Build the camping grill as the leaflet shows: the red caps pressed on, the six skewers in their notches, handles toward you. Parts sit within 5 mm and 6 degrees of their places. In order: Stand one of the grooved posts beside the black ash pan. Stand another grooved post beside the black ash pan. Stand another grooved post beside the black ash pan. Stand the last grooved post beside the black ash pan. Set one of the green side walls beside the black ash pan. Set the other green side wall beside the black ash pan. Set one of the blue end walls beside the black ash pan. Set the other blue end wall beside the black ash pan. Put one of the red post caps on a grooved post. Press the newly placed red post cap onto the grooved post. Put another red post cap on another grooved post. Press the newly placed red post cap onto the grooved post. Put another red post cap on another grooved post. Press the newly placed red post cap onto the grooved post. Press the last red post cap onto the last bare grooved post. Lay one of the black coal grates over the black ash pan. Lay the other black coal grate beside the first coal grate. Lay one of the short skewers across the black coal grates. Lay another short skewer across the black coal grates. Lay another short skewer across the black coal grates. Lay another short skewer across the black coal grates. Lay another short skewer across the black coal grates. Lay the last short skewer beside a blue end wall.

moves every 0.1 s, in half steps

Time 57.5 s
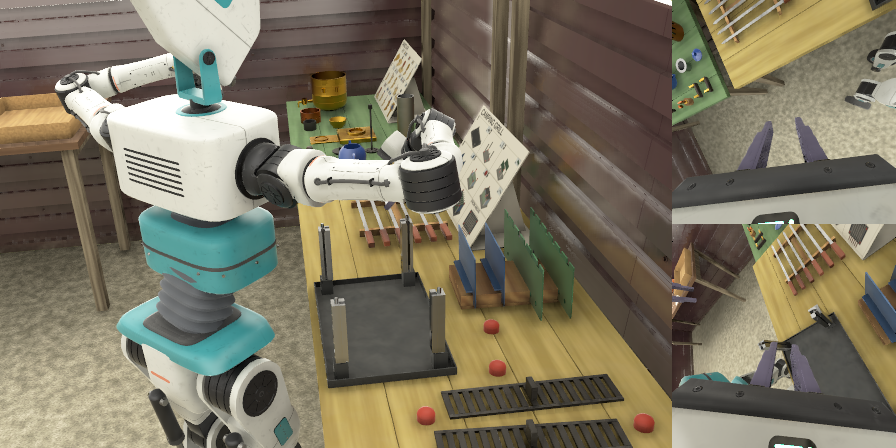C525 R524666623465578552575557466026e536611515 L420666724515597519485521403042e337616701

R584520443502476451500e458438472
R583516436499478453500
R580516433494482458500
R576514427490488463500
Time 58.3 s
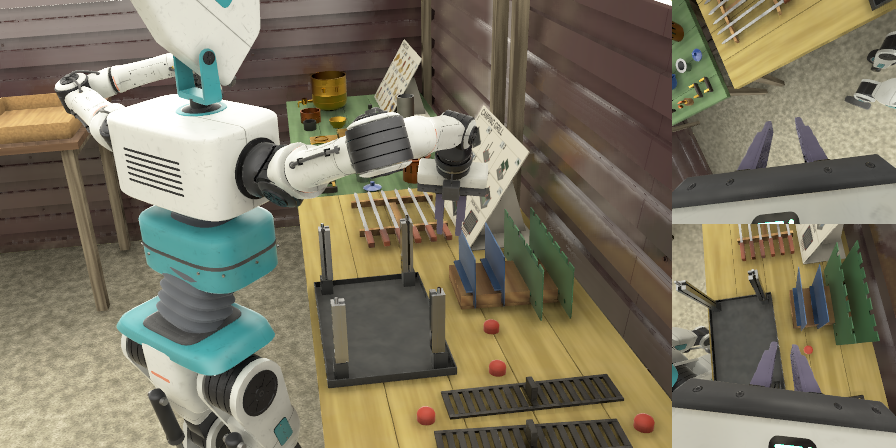C525 R555671592503593537598504481026e517592505 L420666724515597519485521403042e337616701

R526502461490498489500
R513500480
R503500493
hold
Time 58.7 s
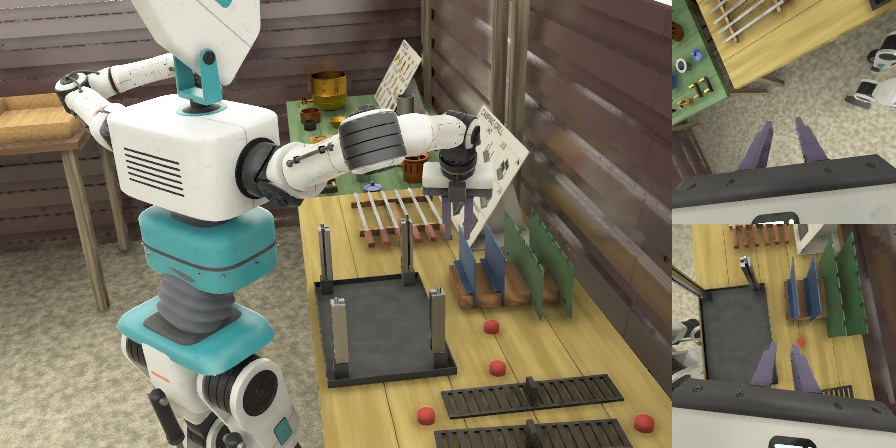C525 R558671588506594534598501482026e514590504 L420666724515597519485521403042e337616701

hold
hold
B500500509
B500500526
R499500502 B500500543
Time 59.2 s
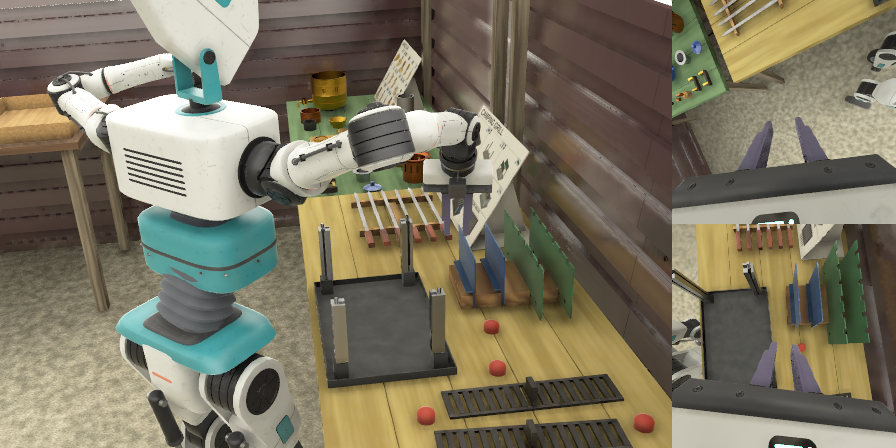C525 R558671595504594534599501487026e517590508 L413666724514597520491521403042e333616698

R498500504 L497500501 B500500554
B500500557
L498500499 B500500553
B500500542
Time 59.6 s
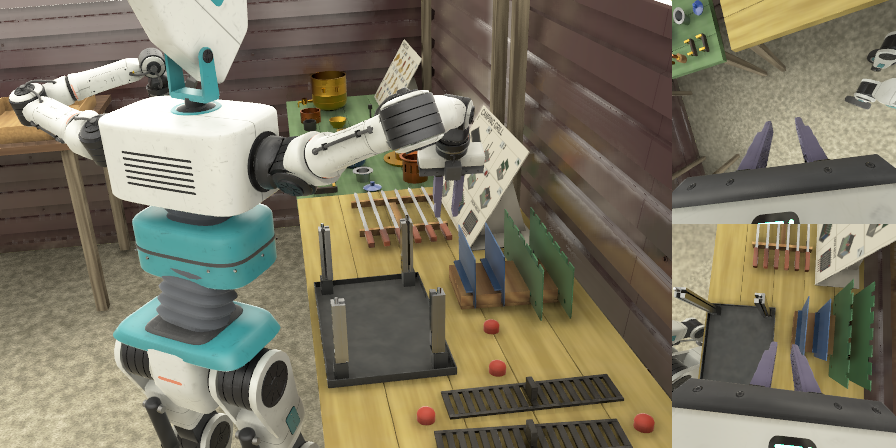C525 R555671618498594534600501504026e530590525 L391666720511597522507521403042e316616681

B500500526
L502500501
R501500498 L504500500
hold
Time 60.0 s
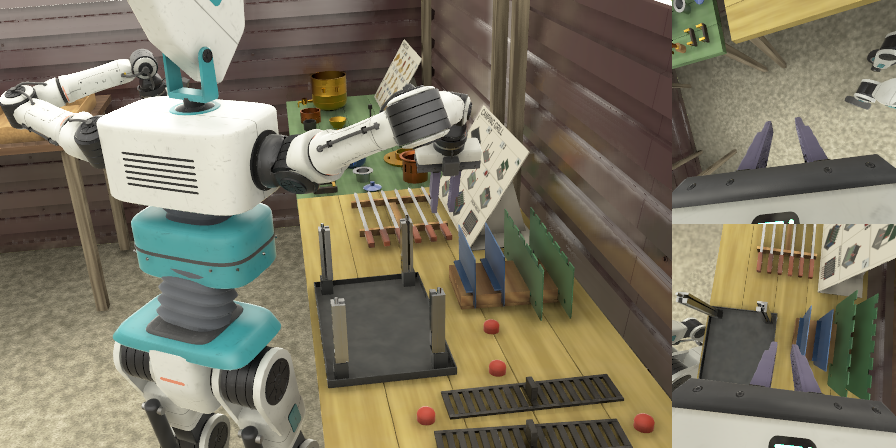C525 R554671622497594534600501507026e533590530 L388666719510597522510521403042e313616676

L500500500
R500500500
hold
hold
R515492505
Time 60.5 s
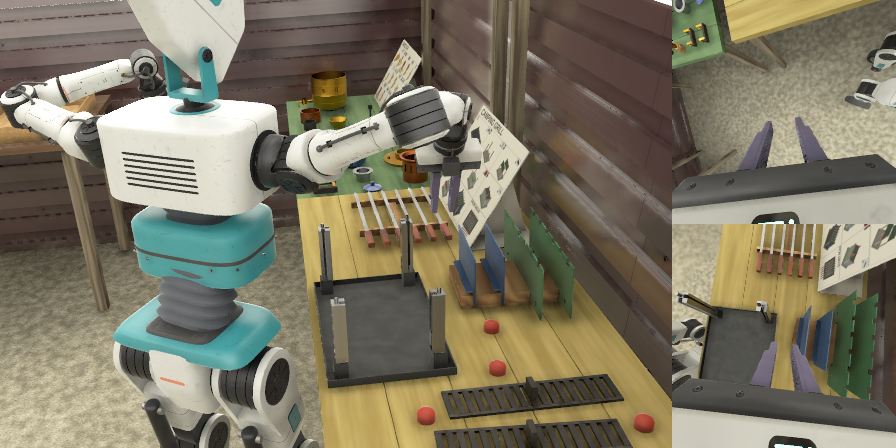C525 R555671622497594534600501507026e533590530 L388666719510597522510521403042e313616677

R535488509
R565502516
R593518522
R608528524501500498500
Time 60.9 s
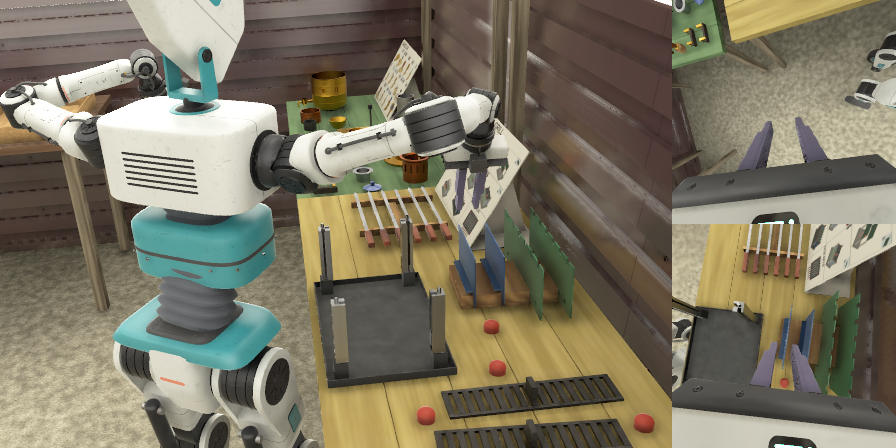C525 R571672626497594534600501507026e540596535 L388666719510597522510521403042e313616676

R613530526
R615528527500502496500
R612526528
R604524522
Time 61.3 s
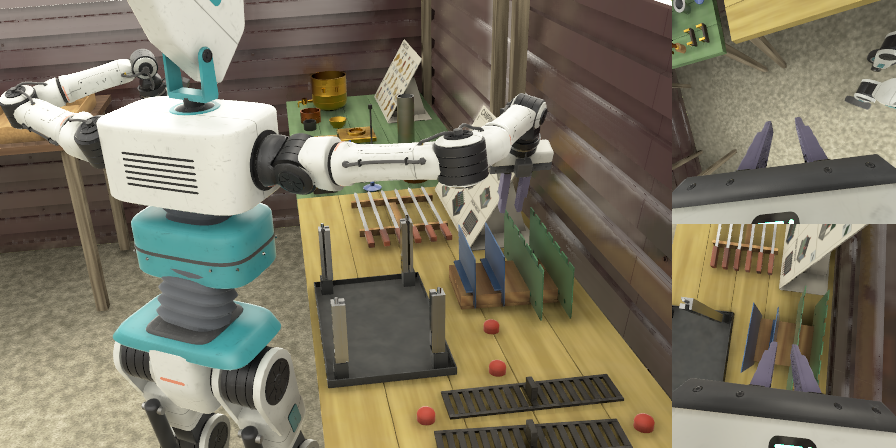C525 R596678631498594534600500506026e552614546 L388666719510597522510521403042e313616676

R595524518e528646574
R588526519
R585530525500502496500
R574540522
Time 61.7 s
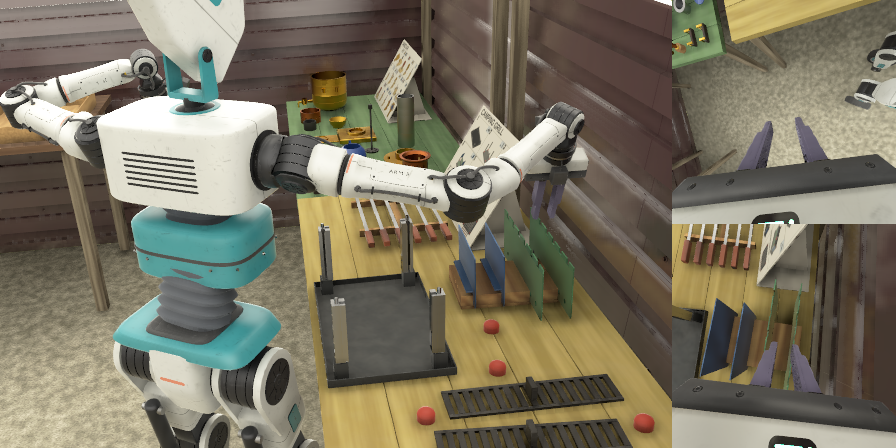C525 R615686635498594535600500505026e558639565 L388666719510597522510521403042e313616676

R544544513
R520536504
R507518499
R503504499499500497500
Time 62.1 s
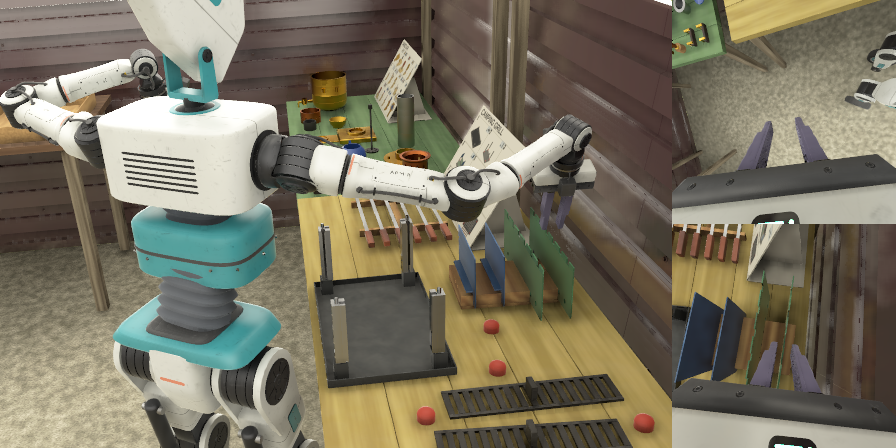C525 R618692636499594534600499505026e558642572 L388666719510597522510521403042e313616676

R502498501
hold
hold
R501518498
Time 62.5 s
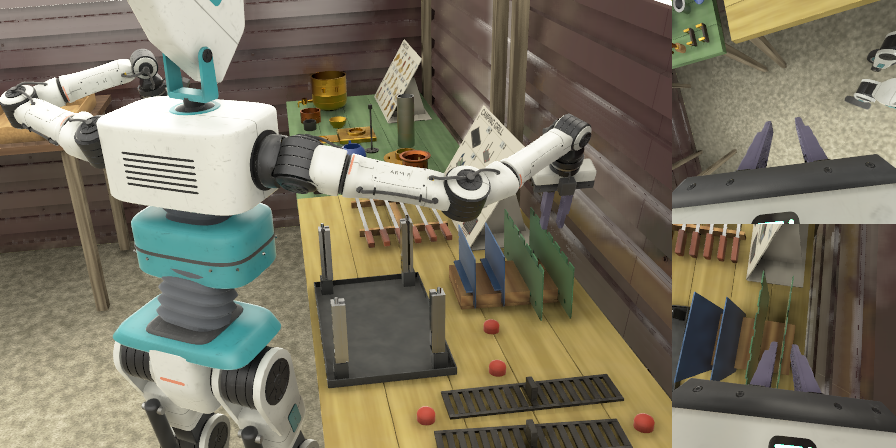C525 R619692636500594534600499505026e558641572 L388666719510597522510521403042e313616677

R501538498
R503546499
R502544501501500498500
R500538500
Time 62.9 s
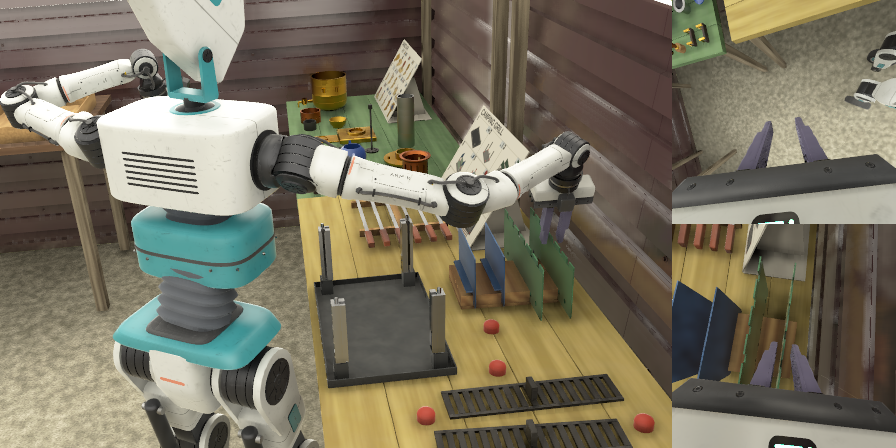C525 R619702636500594534600498505026e557644571 L388666719510597522510521403042e313616677

R500532500
R500520500
hold
hold
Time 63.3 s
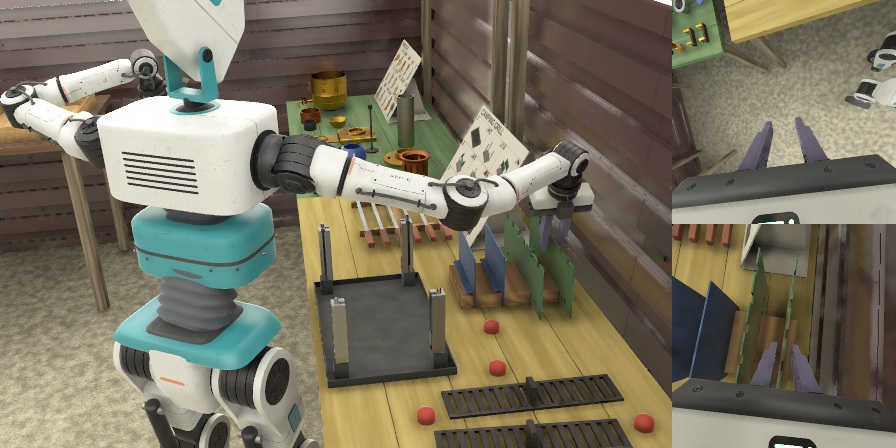C525 R619706636500594534600498505026e557646571 L388666719510597522510521403042e313616677

R500498500500500500474
hold
hold
hold
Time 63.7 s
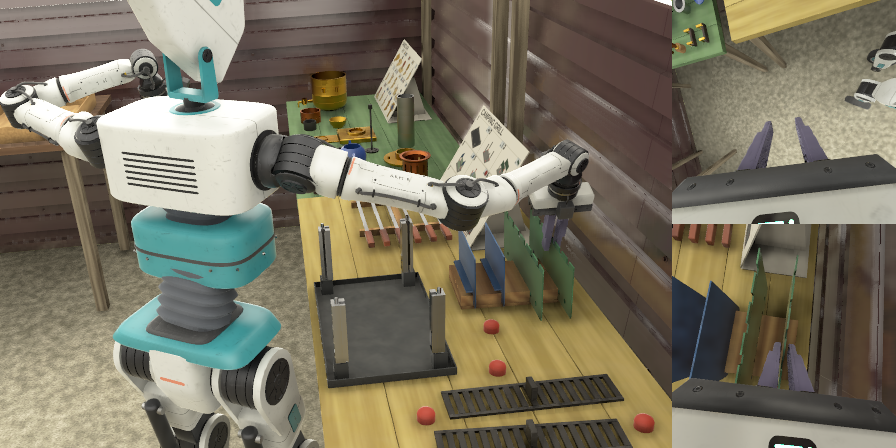C525 R619705636500594534600498505004e557646571 L388666719510597522510521403042e313616677

hold
hold
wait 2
R500472500
R500440500
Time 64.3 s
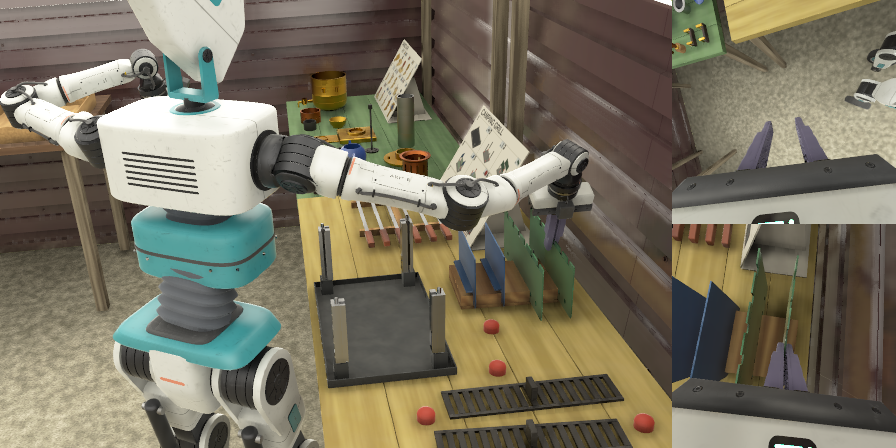C525 R619705636500594533600498505003e557645571 L388666719510597522510521403042e313616676

R499406502
R500386500503498499500
R500378500503496499500
R499376502503494499500
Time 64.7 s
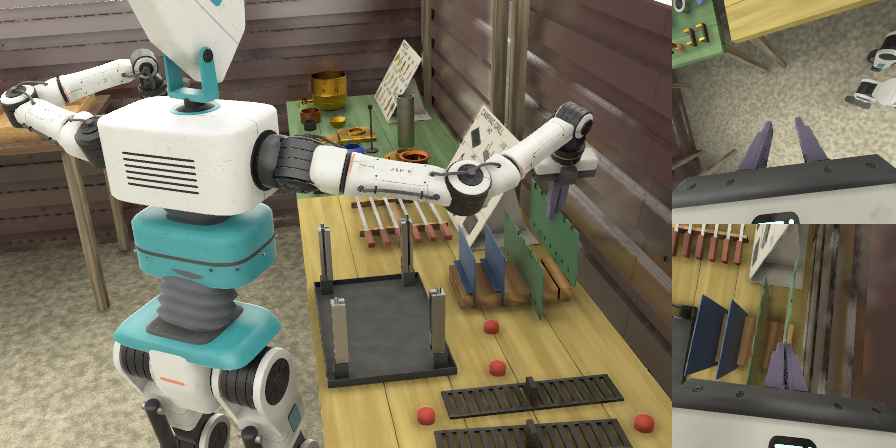C525 R619683636499594533600498507003e559638573 L388666719510597522510521403042e313616677

R495376502501492498500
R485374504501490498500
R457388507501484498500
R428406510500480496500
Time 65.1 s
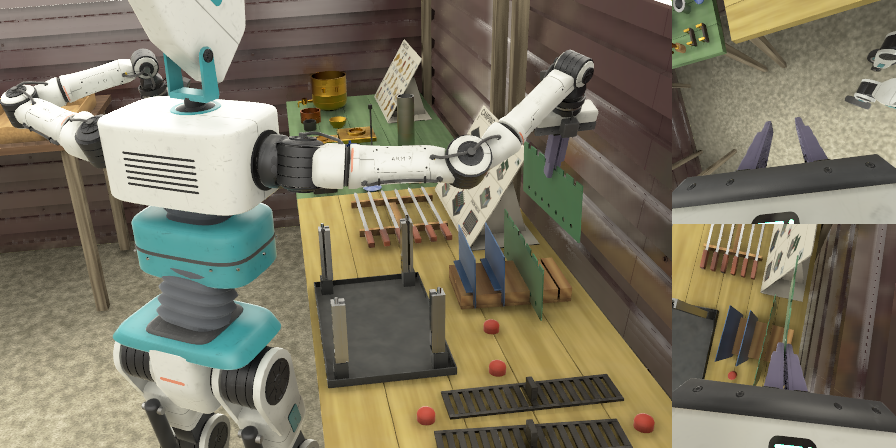C525 R614658637497595531599498516003e560628580 L388666719510597522510521403042e313616677

R404440510498476495500e500490450
R385470512498474499500e498490436
R376490513497472501500
R375494515496472500500
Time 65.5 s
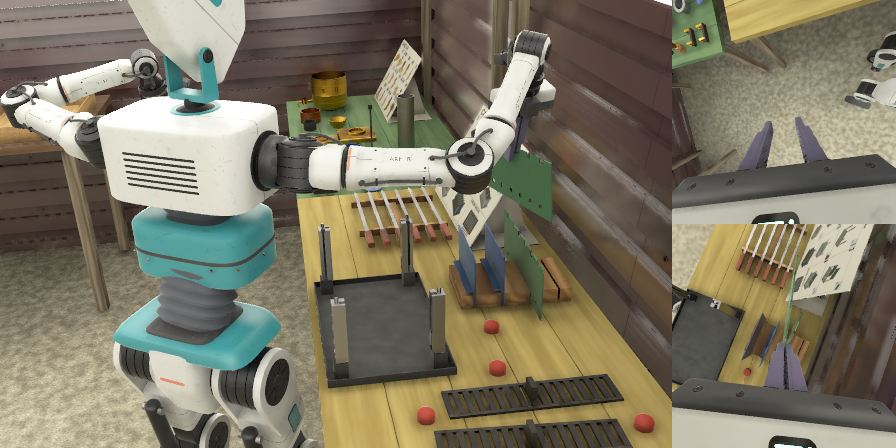C525 R591650639494596528594496534003e559627569 L388666719510597522510521403042e313616677

R375494515496474500500
R375494515497474501500
R376494513499472502500
R375494515499472502500
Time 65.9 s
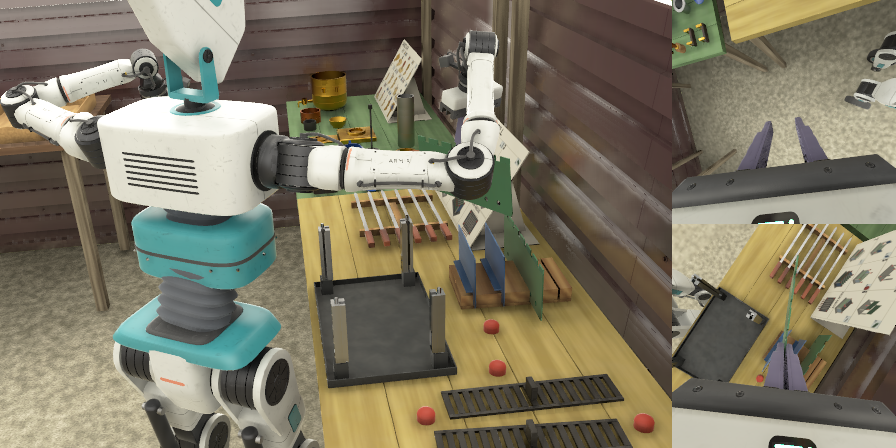C525 R564651642490597522585497553003e559628567 L388666719510597522510521403042e313616677

R375494515499474502500e503494519
R375494515499474502500e503490528
R375492515498472504500e504488539
R375494515498472504500e504484550
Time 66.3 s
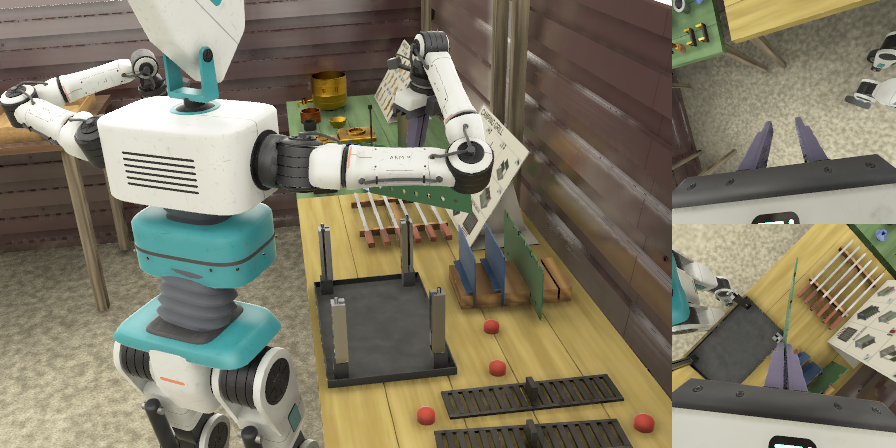C525 R537651645485597518573499569003e560627572 L388667719510597522510521403042e313616677

R376494517499472502500e503486556
R375496517500472504500e499484565
R375492515500474504500e494482572 Le499494497
R375492515500474504500e489484585
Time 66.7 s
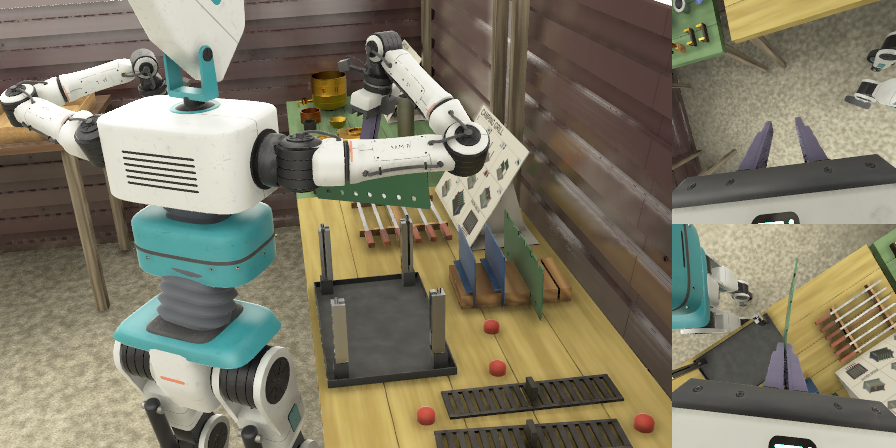C525 R510651648481597513557500582003e559623586 L388667719510597522510521403042e313615676

R375492515500474504500e479488596 Le501506503
R375492517499472506500e470484603
R373494514499472506500
R376492513500474504500
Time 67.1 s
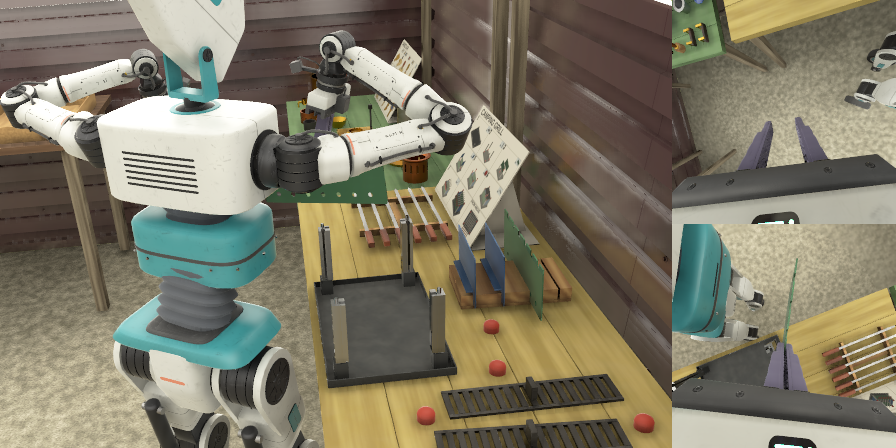C525 R483650652477597508539502592003e553620609 L388667719510597522510521403042e313616677

R376490513502474505500
R375490515501474507500
R377488516501474507500
R378488514501474507500
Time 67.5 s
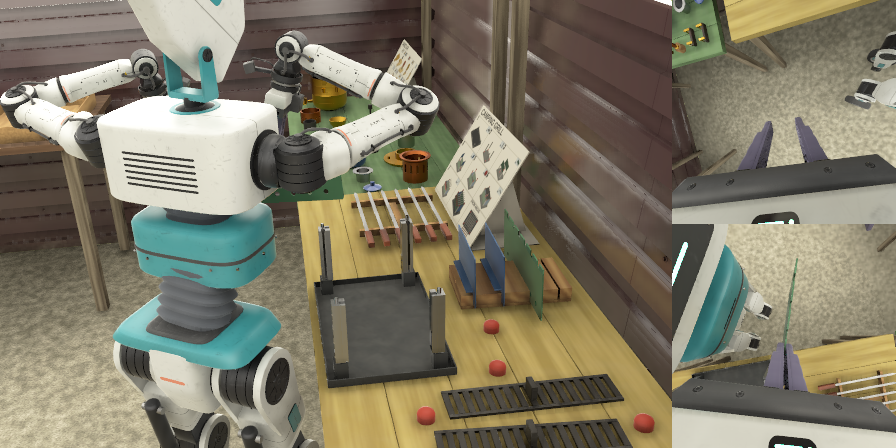C525 R456650655474596503519502598003e538617631 L388667719510597522510521403042e313616677

R376488513501474507500
R378488514502476510500
R382486515502476510500
R390486512501478507500
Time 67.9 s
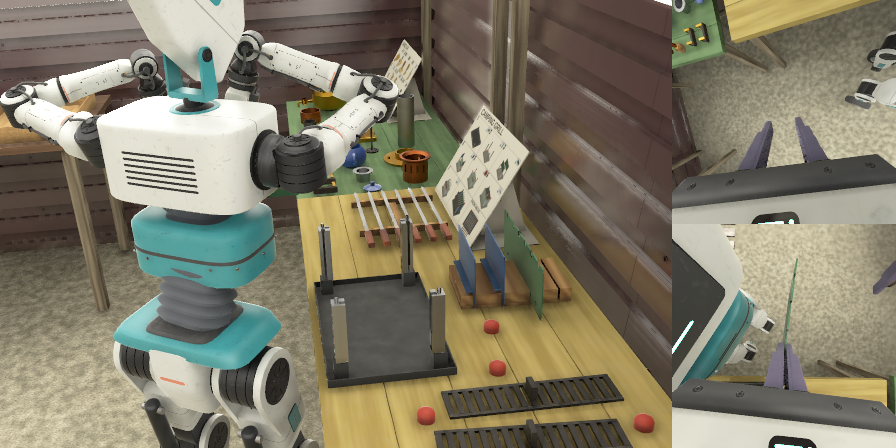C525 R429648658469595498500502600003e518614646 L388666719510597522510521403042e313616677

R415488510502484505500
R441490509501488507500
R472492505
hold
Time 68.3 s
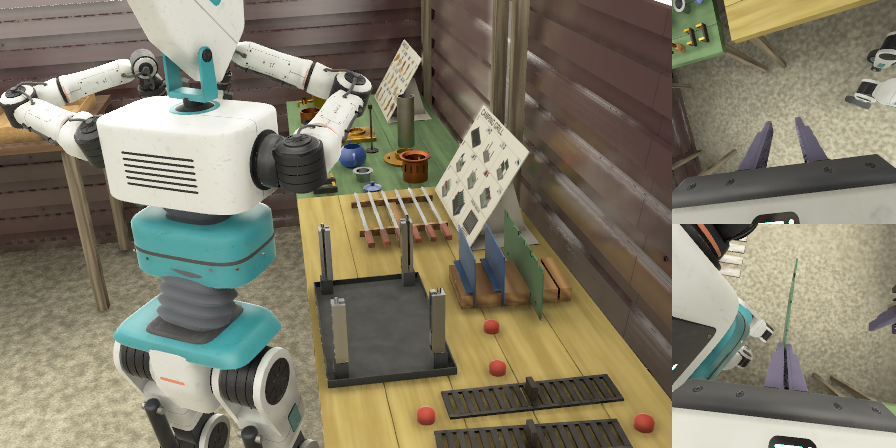C525 R416648659467594496490501599003e506613650 L388667719510597522510521403042e313616677

hold
hold
hold
B500500496
R500494500 B500500490
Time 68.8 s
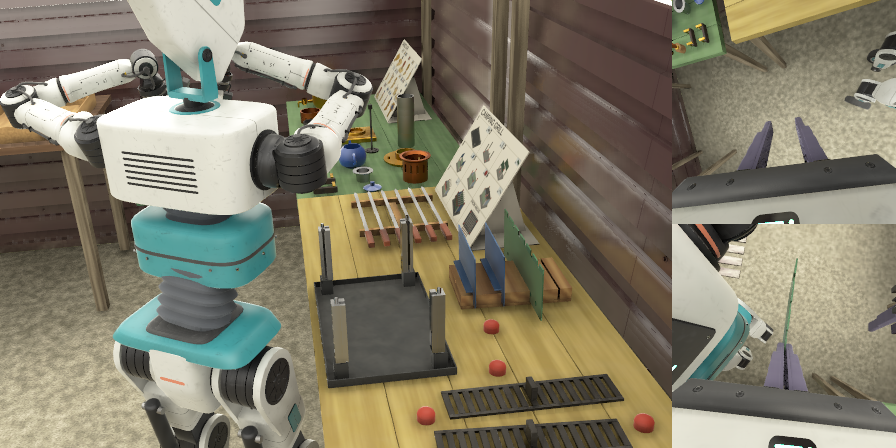C525 R416648659467594496490501600003e507613650 L388667720510597522509521403042e313616677

B500500484
B500500477
B500500470
L503500499 B500500464
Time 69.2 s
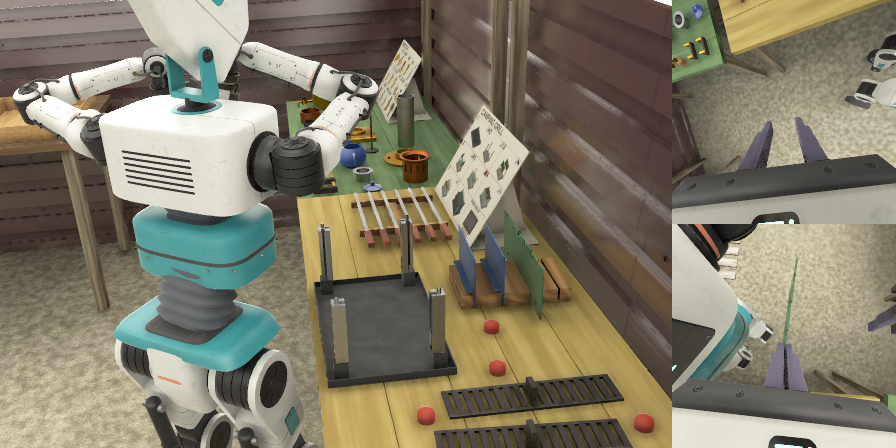C525 R421648660466594498497501600003e511613644 L397667722512597521503521402042e319616684

B500500458
B500500452
R503494499 B500500447
B500500442
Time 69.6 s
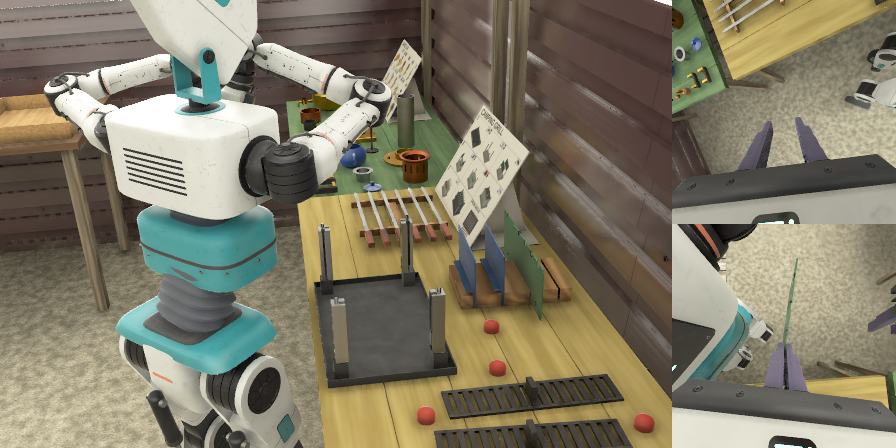C525 R429648660466594503510501600003e517613630 L414667724514597520490521403042e334616699

L502498501 B500500437
B500500433
L501500498 B500500429
B500500426
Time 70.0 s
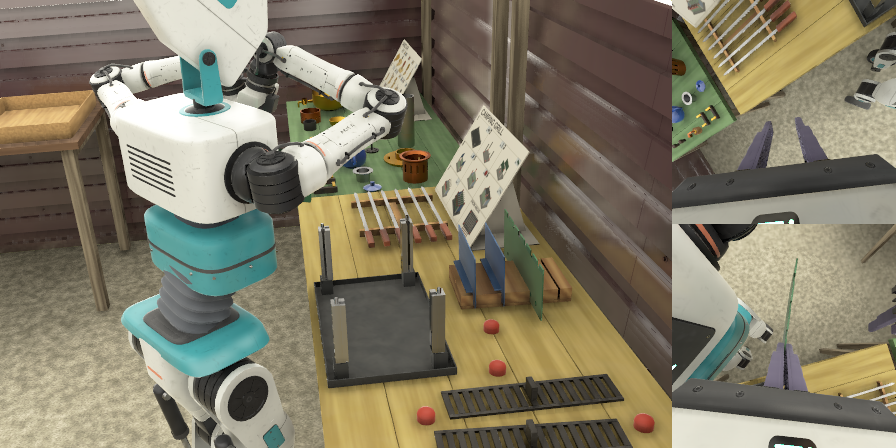C525 R445648656468594510532501595003e524613610 L445667722518597516468521408042e359616715

B500500424
B500500422
B500500420
B500500418
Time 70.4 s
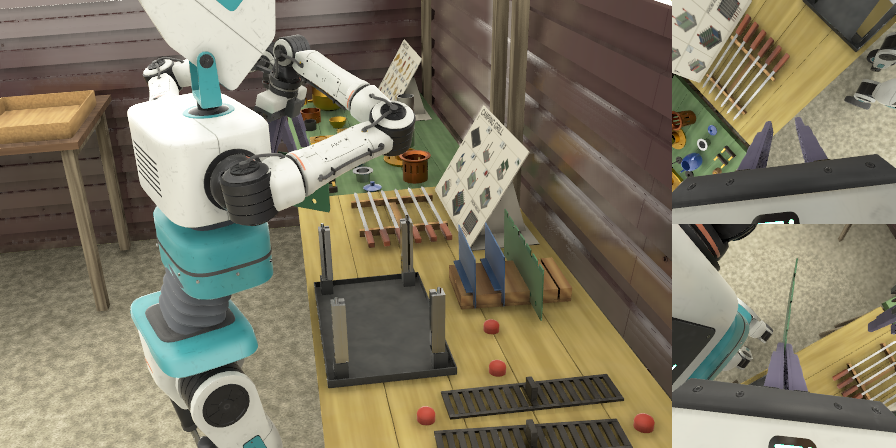C525 R460648649471594518554501584003e525613585 L476667713522597511447521418042e390616726

L501498498 B500500418
B500500418
B500500418
B500500420
